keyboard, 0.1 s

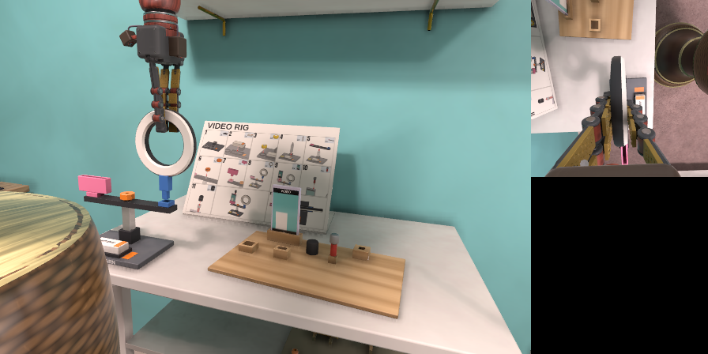R -204 56 730, 1 100 0, -32 0 -95, 16. Camera 1142, 1 22 98, 100 -3 0

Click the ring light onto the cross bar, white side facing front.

> s1 x9
